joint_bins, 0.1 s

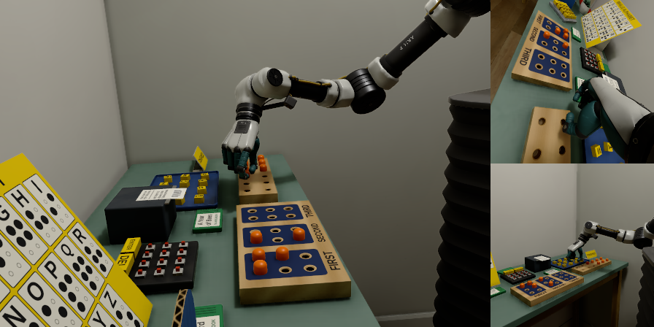R joints 15 43 89 66 -74 -40, 479 -416 70, 0 0 -100, 78 62 0, 16, tips 17 25 106, 17 68 108, 6 44 74, -10 41 66, -21 39 60. Torso joints 414. Base. Camera 945 370 365, -49 -83 -27, -85 52 -6

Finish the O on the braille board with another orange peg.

124 139 121 141 135 123 41 128 128 128 128 128 128 128 128 128 128 128 128 128 128 128 128 128 128 128
